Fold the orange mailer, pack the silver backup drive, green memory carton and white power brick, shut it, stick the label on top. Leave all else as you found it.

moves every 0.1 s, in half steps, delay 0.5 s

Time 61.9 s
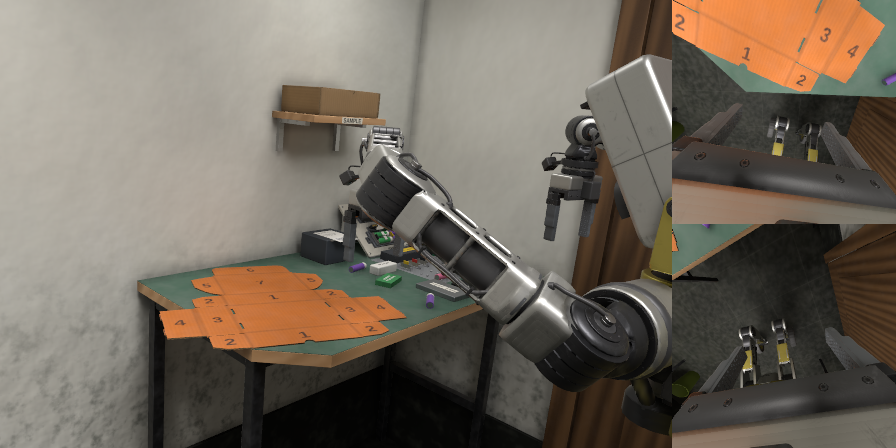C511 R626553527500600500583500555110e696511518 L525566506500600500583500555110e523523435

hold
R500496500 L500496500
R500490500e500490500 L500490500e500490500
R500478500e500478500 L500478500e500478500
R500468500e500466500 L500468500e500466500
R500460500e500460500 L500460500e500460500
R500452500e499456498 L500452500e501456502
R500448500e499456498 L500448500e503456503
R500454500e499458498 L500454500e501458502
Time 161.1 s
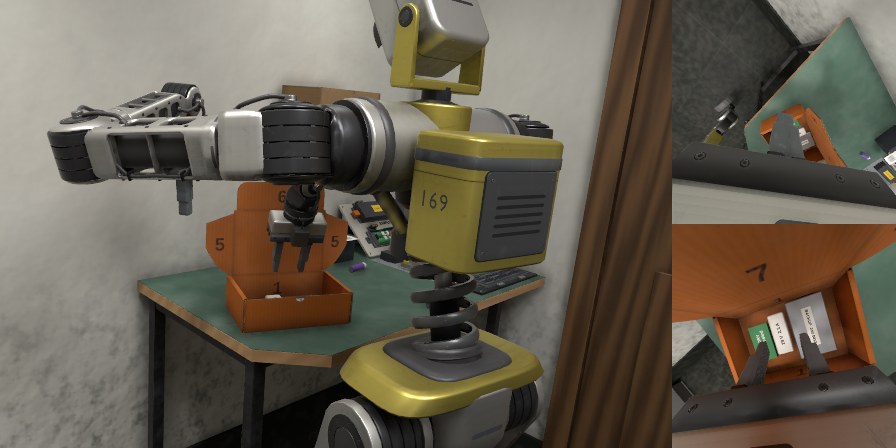C511 R485578531487595529597507523044e554514550 L432550520503598518512481597000e418516442

R573450529471568512500 L582494551507482496500
R563456538470568508496 L584498532503494497500
R538466562470566505500e557486490 L554500516
R513476584473562502500
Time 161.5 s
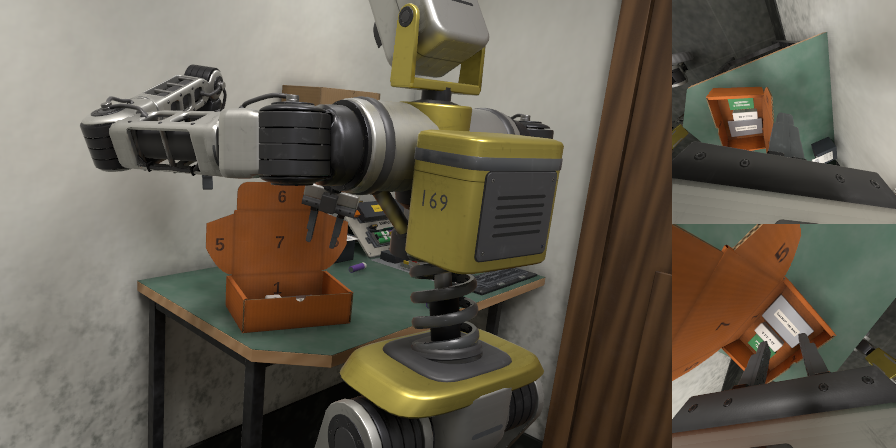C511 R503565536485598515595519473041e578511555 L441542539500595530471471591000e424513456

R495484595474554501500 L499502498
R487490591479544500500
R492496558487526501500
R496500520
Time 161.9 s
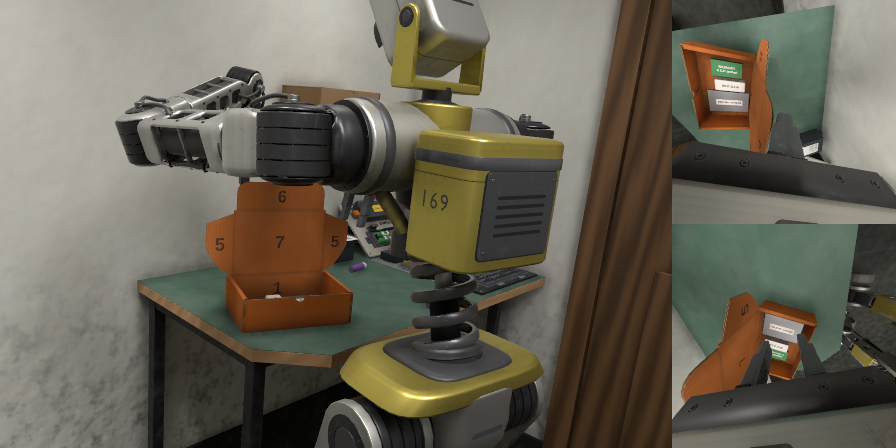C511 R516556546482598502567514427037e597509553 L457541546499595533463469588000e431512465

hold
hold
hold
hold
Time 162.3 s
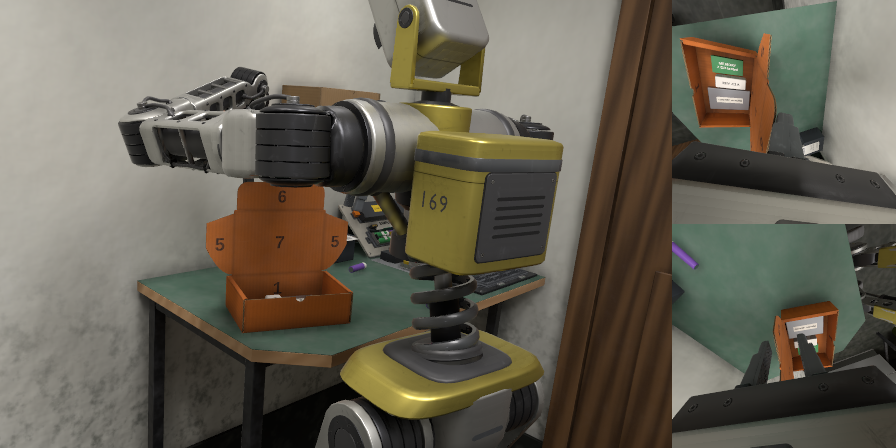C511 R515553563480598493540501408037e596509553 L457541546500594533463469588000e431512465

R496528498
R490554498503500500500
R489556496
R490542495500500500463
R495526497 L502500496
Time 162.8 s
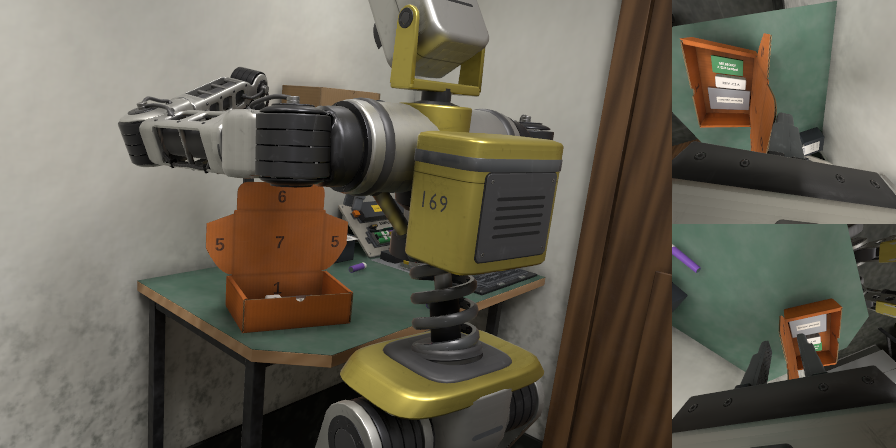C511 R514553564480598493539501408037e596509553 L457541546500594533463470588000e431512465

L505500493
L505500490
L505500488
R500502500 L508502479
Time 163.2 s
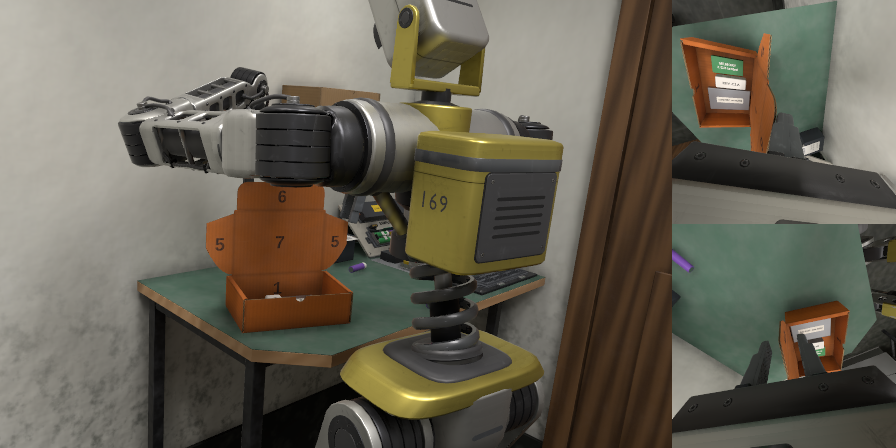C511 R513562563480598494539502408037e595512553 L457541546500595533463470588000e431512465

L512504471
L515510466
L515520463
L517532464
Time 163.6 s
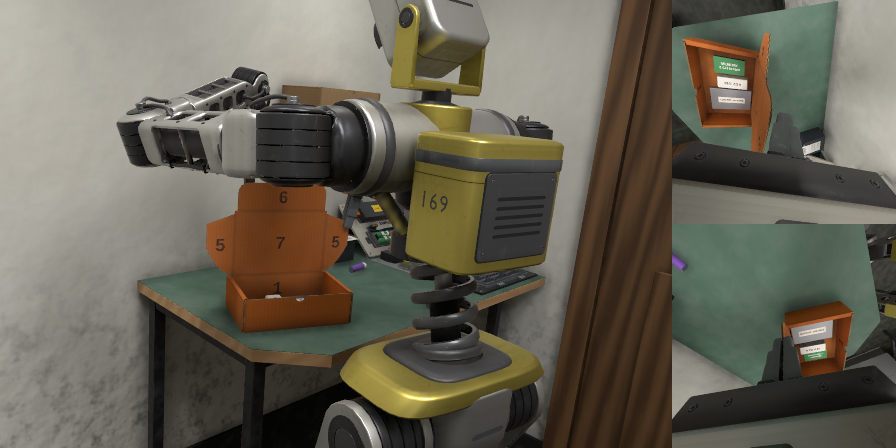C511 R512565563480598494539502408002e594513553 L458541545500594533463469588000e430513465

L515542468
L511548477
L507554483
L503554495
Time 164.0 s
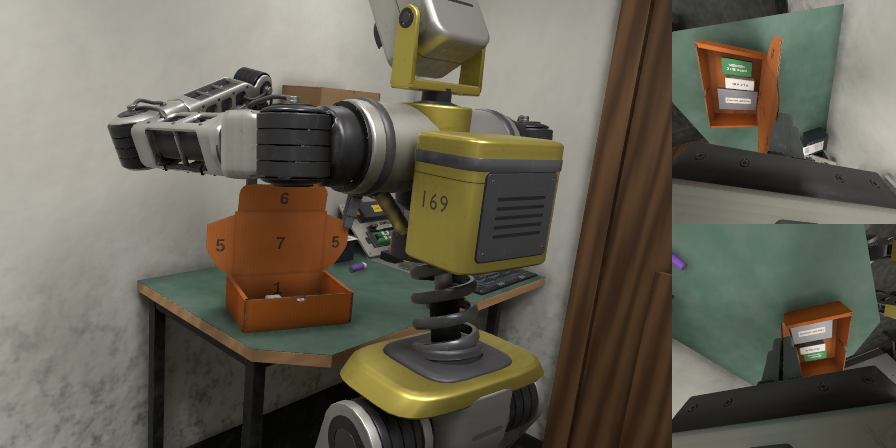C511 R512565563480598494540502408002e594513553 L461542538499594534463469587000e427515460

L493548498
L461528486493500495500
L425510470486500491512
L410496473482500486500
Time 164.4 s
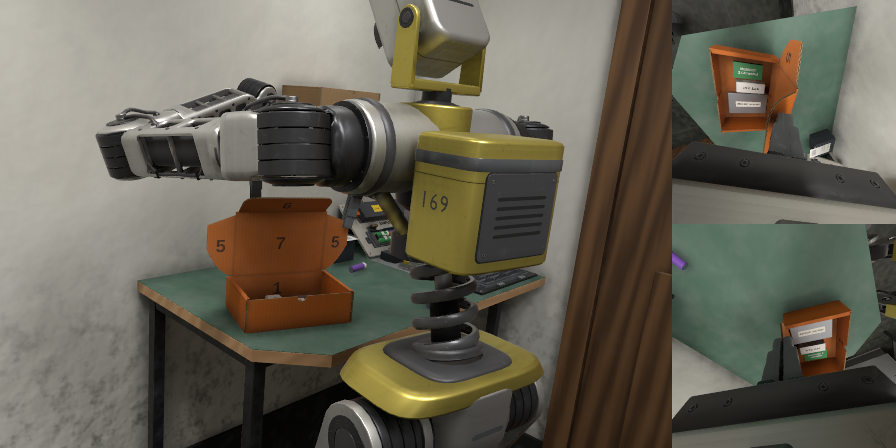C511 R512565563480598494539503408002e594513553 L463549532500594533463469587000e425519456

L409492487479502482528
L421486513477502480500
L434488534477502480500
L460492530482502486500
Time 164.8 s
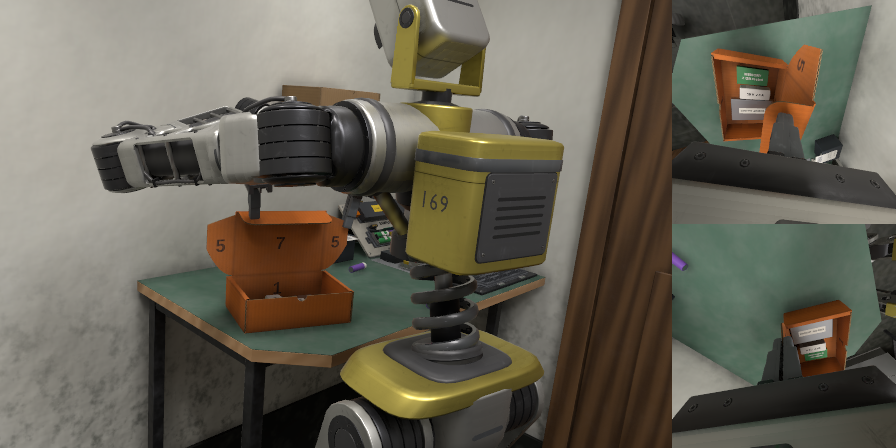C511 R512565563480598494539502408002e594513553 L461556530501595531463471588000e424522453

L484498512
hold
L500500500
hold
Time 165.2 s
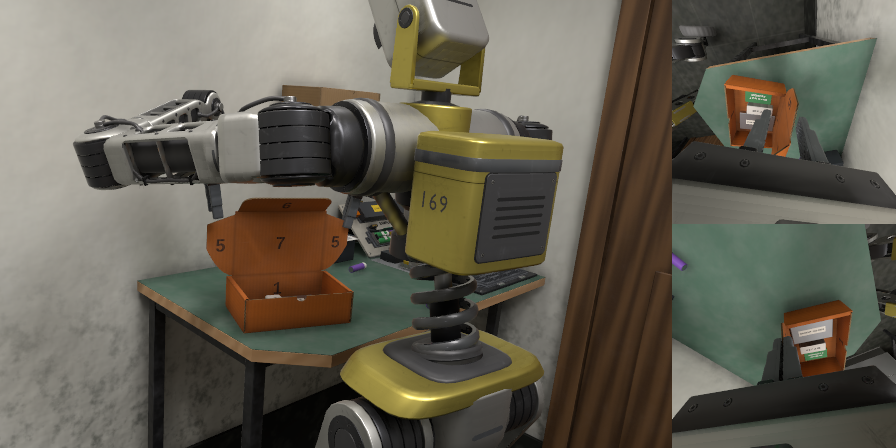C511 R512565563480598494539502408002e594513553 L440554529516598514461493592036e423518454

L508518501501494502500
L519544497504488505500
L521554497504490505500
L514548501503494503464
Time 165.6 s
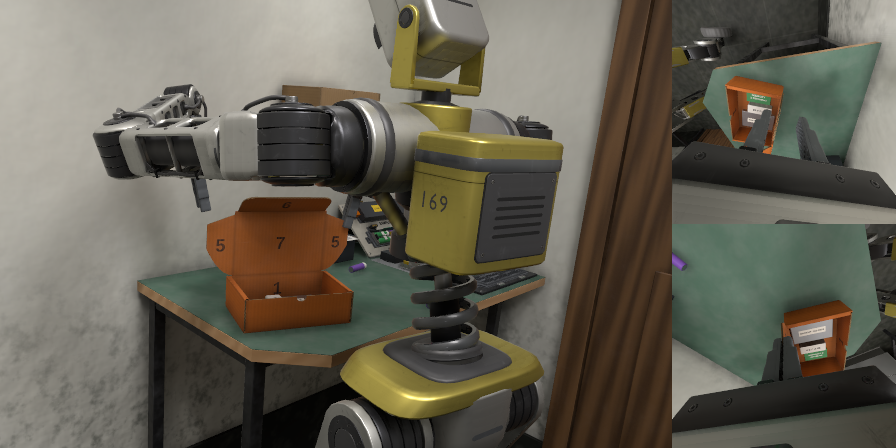C511 R512565563480598494539502408002e594513553 L437553531521597509461500592036e425517456

L507530505
L503512503
hold
hold
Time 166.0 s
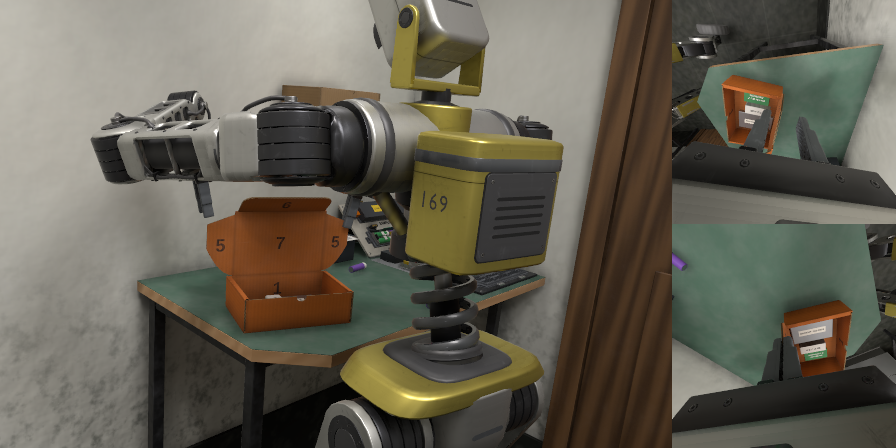C511 R512565563480598494539502408002e594513553 L439560531518598511457497590036e424521454

R504502489500526500500 L506502492502476499500
R509502474501564502500 L514502480502444499500
R508502464503582503500 L523502475503426497500
R504502462503582503500 L529502475505422496500
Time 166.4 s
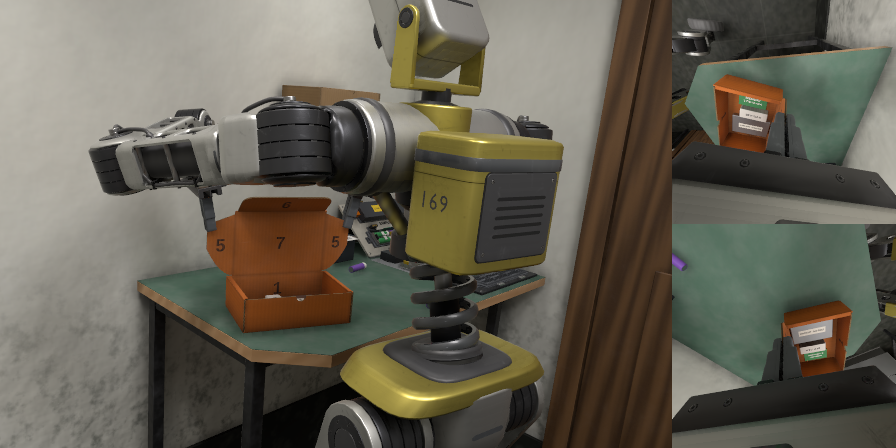C511 R512565563480598494539502408002e594513553 L441564531517598513455496589002e424522454

R497504460504580505500e491496502 L531504475507422496500
R493506458507578508500 L537506475511422498500e496524471
R490510455508578512500 L540510476517420498500
R486514454512578516500 L542514479521422497500
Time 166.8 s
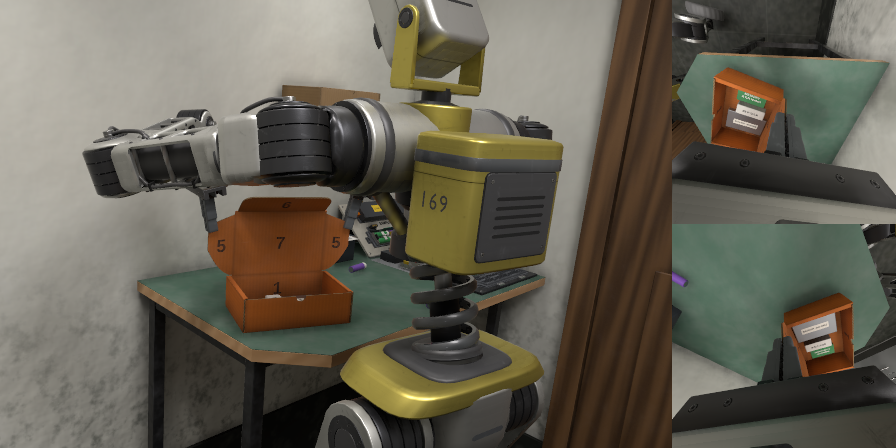C511 R513565559477597501509504401002e598514553 L443565528513598518433496574002e422524448

R484514458513576521500 L542516484524426495500
R483514462511570522500 L539516487526430493500
R484518466514560525500 L536518487529440493500
R488522468518550527500 L532522488533450495500
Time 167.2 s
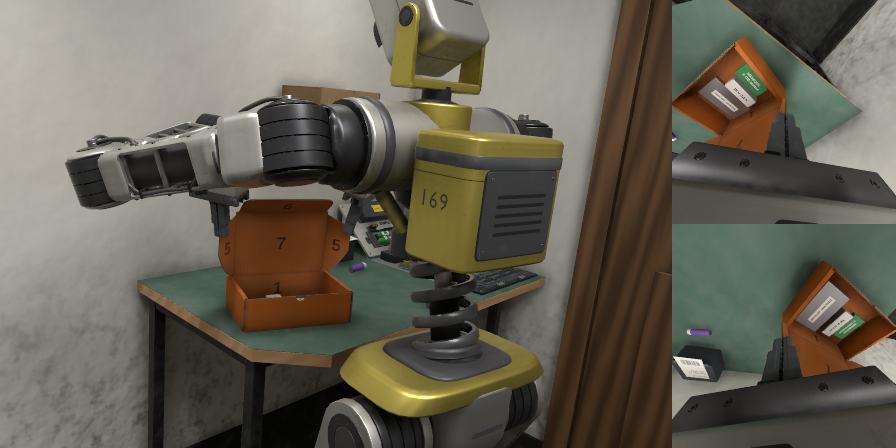C511 R513565551478596517458507409002e596513553 L449565524503596528405494531002e421527443

R496524471523532523500e449526494 L525524486533468501500
R501526477526512517500e459508496 L514526482531488508500
R505522485522500510500e472498498 L505522485522500510500
R505514490512496505500e483496499 L502514490512504508500e496500480
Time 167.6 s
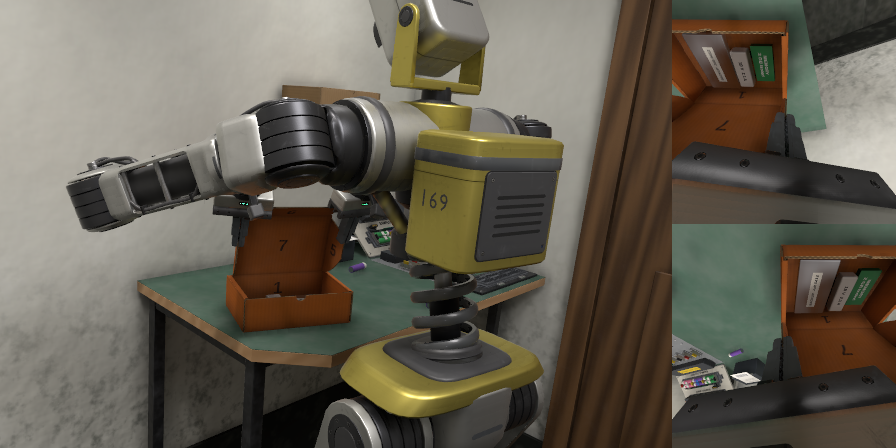C511 R509569541480588542413503451002e581522554 L459569520483588544405497469002e423537441

R505510496508496501500e489494499 L506508498508506506500e484470503
R505508496508496501500e489494499 L511506501508508506500e471422531
R505508496507494499500e489494499 L502508496505506506518e466390540
R500506497504496499500e492496499 L495506494e478420527
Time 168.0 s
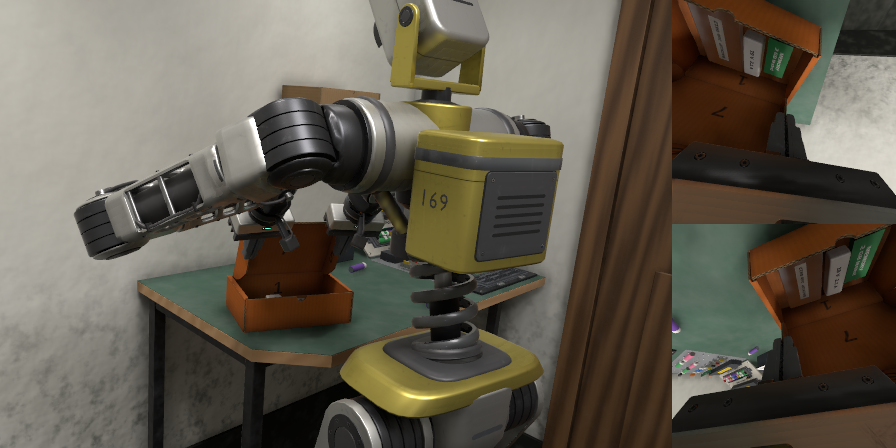C511 R508573536477576560405496469002e573525553 L463573517472576558413505451002e425543437

Le492466509
hold
R499500498 L500498500
L503492492
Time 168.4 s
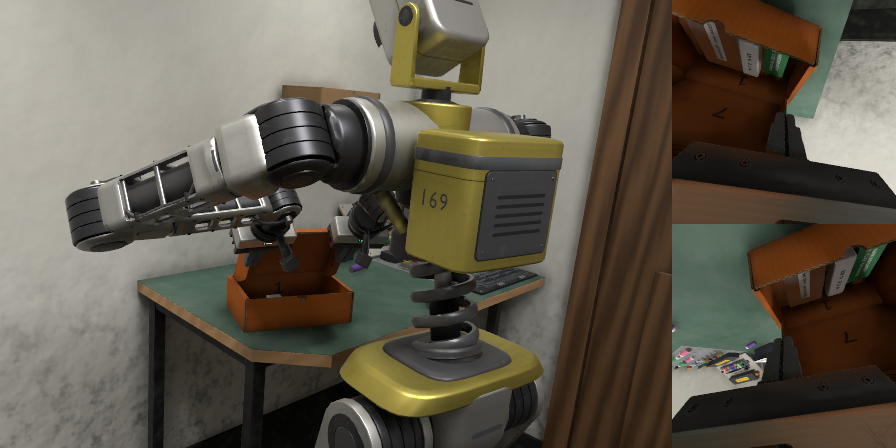C511 R510576535473570567406497466002e570524553 L464576515470569565411504454002e422537437

L504484483501500502500
L494480478498496504500
L482484476494490508500
L463490474481484509500
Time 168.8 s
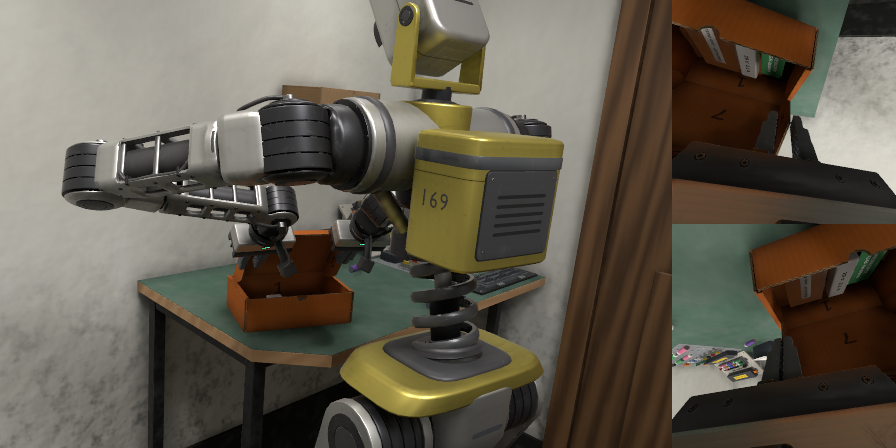C511 R510576535472568568407497465002e569524553 L463577514470568566410503456020e419526440

L452492473468486509500
L464470489464516513500
L486448505461548516500
L496436511459562514500
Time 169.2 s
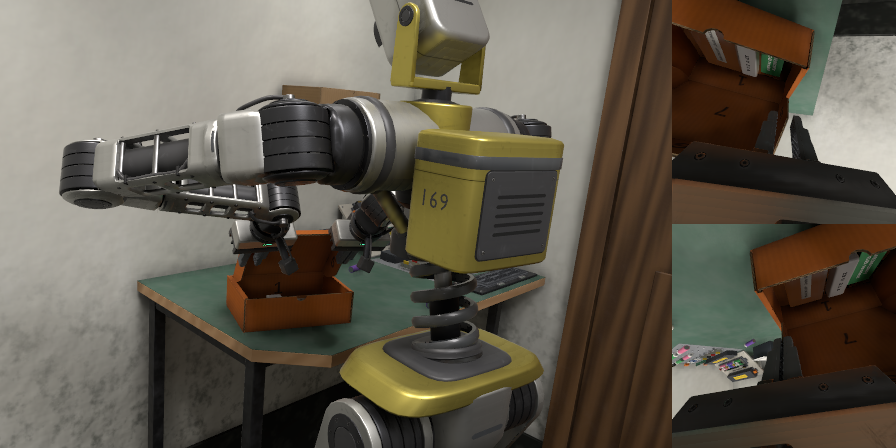C511 R510576535473568568407498465002e569524553 L463573511467568565411501454020e419525440

L498436513461566513500
L506444513462568512500e502434499
L517456517465570512513e508446515
L535476525468572509500
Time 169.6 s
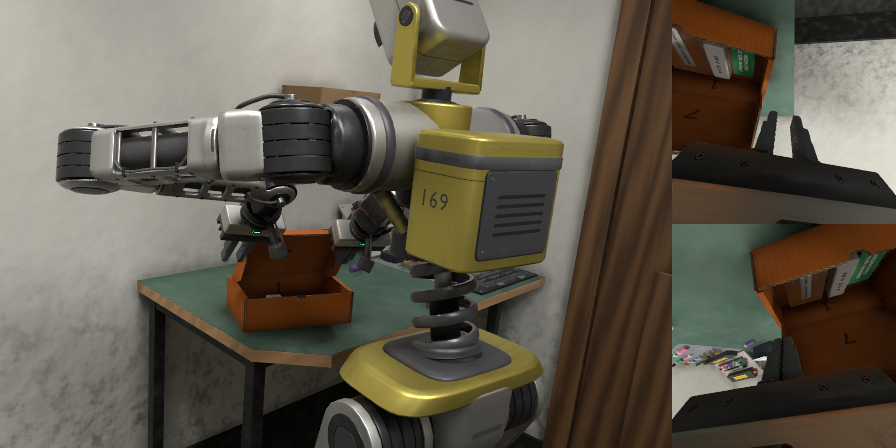C511 R510576535473568568407498465002e569524553 L455570507461577551412485455020e417519439

L552492532473574508518
R500502500 L563500535474574507500
L571502541477574504519
L577506552481570503500
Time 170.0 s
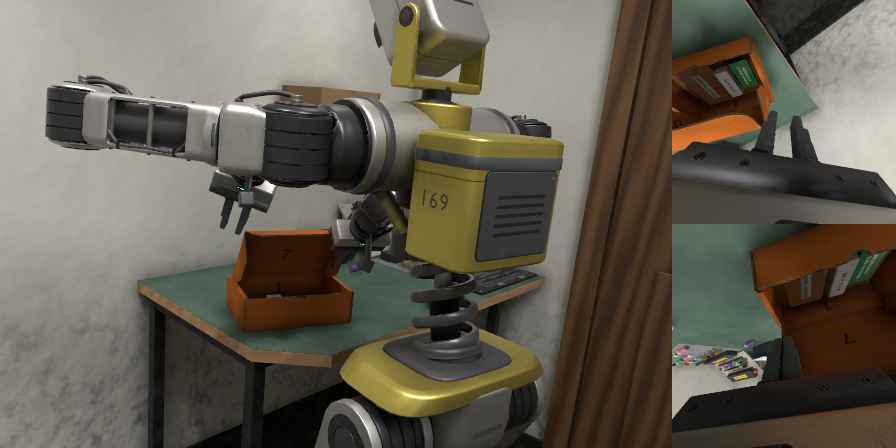C511 R510576534473568568407498465002e569524553 L456555510477588541406468514024e417501438

L577508555486562499500
L550506536492538499500
hold
L499500498
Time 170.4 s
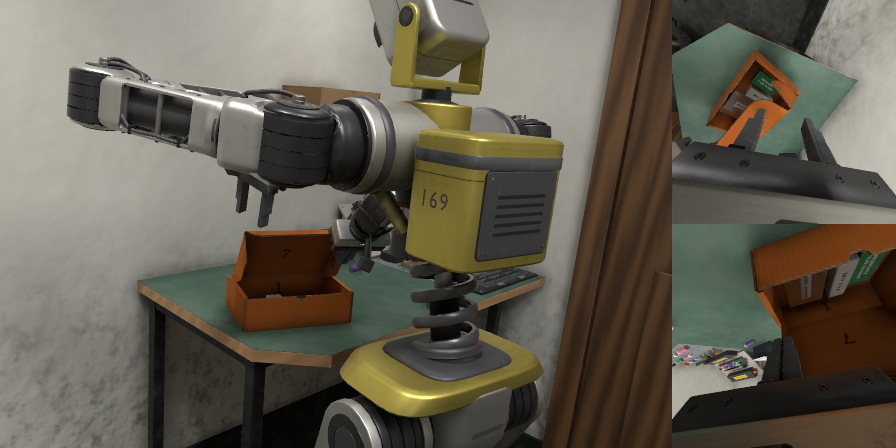C511 R510576534473568568407498464002e569524553 L466553516490594532427471562051e420499447

L499500498502500499500
hold
hold
L500508500
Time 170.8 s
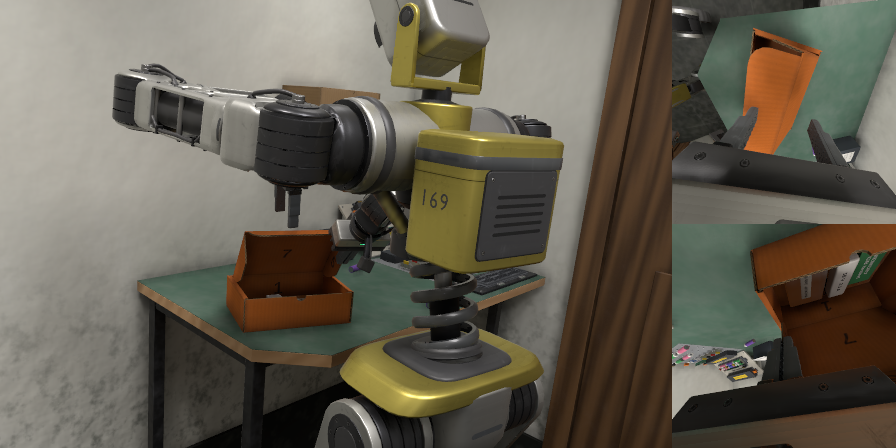C511 R510576534472568568407498464002e569524552 L481554526501597523460479589070e429499462

L502516499
L500518497
R500502500500500500518 L500518497
L500512500
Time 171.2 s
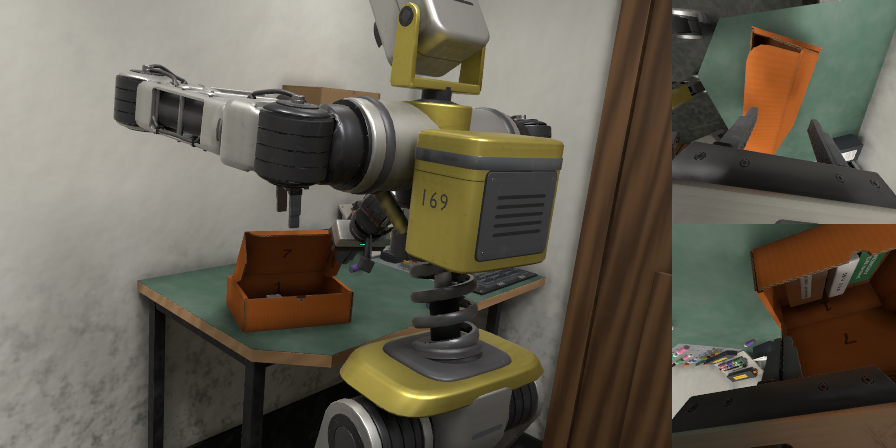C511 R510576534472568568407498464002e569524552 L481554526502597523461479590070e429500462

R502500499e493488501 L500506500500502500500
R503490492e483474502 L500502500
R508482485500502500500e479470503
R518482487500506497500e477468501
